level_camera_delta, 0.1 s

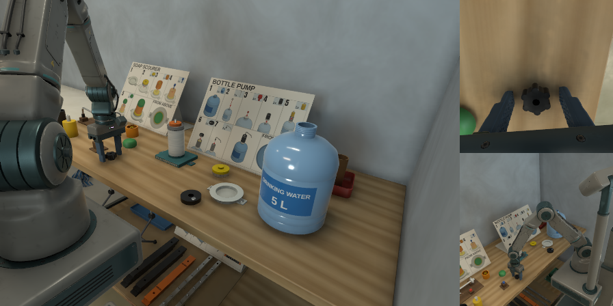R -398 412 827, 0 100 0, -47 0 -88, 58. Base. Camera 429, 2 42 91, 100 -5 0

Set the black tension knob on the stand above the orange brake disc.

R500499500500499500460 B500500500
